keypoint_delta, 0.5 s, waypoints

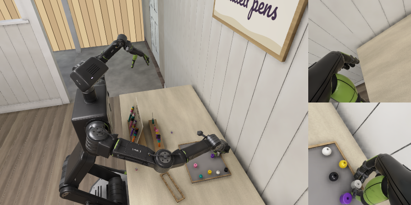R 339 1009 773, 1 100 0, 76 -1 65, 18, tips 15 31 125, 23 65 125, 7 62 125, -10 40 66, -21 39 59. L -132 688 1325, 0 100 0, -95 0 -30, 96, tips 15 12 123, 21 -106 124, 4 -106 125, -13 -107 122, -28 -104 102. Base. Camera 1035, -3 62 79, 100 5 0

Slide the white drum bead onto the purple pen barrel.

R500502500503500502495500495t500502499i500492500m500498500r500500500l500500500 L500500500500500500500500500t500500500 B500500500
